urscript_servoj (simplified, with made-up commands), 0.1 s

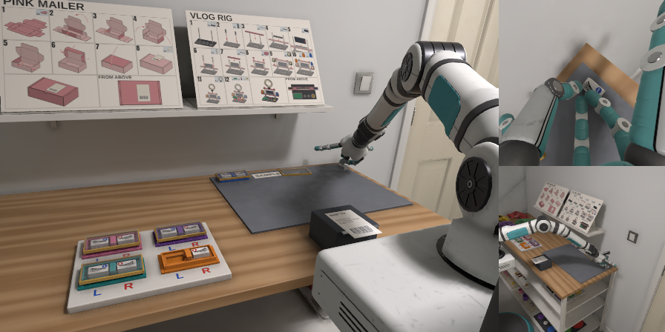R joints 28 64 61 51 10 122, 850 -372 58, 72 -22 -66, -64 19 -75, 8, tips 0 -12 147, 112 -36 130, 7 10 147, -8 10 147, -109 -35 133. Torso joints 701. Base. Camera -149 446 453, 87 -36 -34, -37 -93 4
servoj([0.4807, 1.1151, 1.0731, 0.8863, 0.1819, 2.1318])
rq_move(242)
set_thumb([0.000, -0.012, 0.147])
set_index([0.112, -0.036, 0.130])
set_middle([0.007, 0.010, 0.147])
set_ring([-0.008, 0.010, 0.147])
set_little([-0.109, -0.035, 0.133])
set_torso([0.701])
set_base([0.000, 0.000, 0.0000])

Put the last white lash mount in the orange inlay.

servoj([0.4489, 1.1513, 1.0016, 0.6803, 0.1871, 2.3619])
set_index([0.113, -0.037, 0.129])
set_middle([0.007, 0.009, 0.147])
set_little([-0.112, -0.037, 0.129])
set_base([0.000, 0.000, 0.0003])
